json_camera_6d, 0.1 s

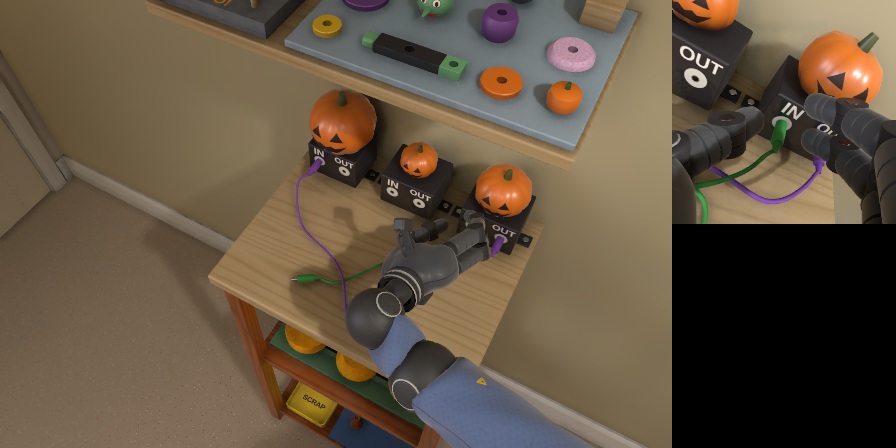R 190 6 941, 53 -43 73, 81 0 -59, 30, tips 0 -27 176, 15 25 178, -15 26 178. Base. Camera 864, -3 -57 -82
{"arm": {"position": [0.190, 0.006, 0.941], "rotation": [-0.252, -0.902, -0.352, 0.808, 0.004, -0.589], "gripper": 0.030, "thumb": [0.000, -0.027, 0.176], "index": [0.015, 0.025, 0.178], "middle": [-0.015, 0.026, 0.178]}, "base": [0.000, 0.000, 0.000]}

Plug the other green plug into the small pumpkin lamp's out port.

{"arm": {"position": [0.175, 0.010, 0.931], "rotation": [-0.325, -0.870, -0.371, 0.852, -0.098, -0.515], "gripper": 0.031, "thumb": [0.000, -0.028, 0.176], "index": [0.015, 0.026, 0.178], "middle": [-0.015, 0.025, 0.178]}, "base": [0.000, 0.000, 0.000]}
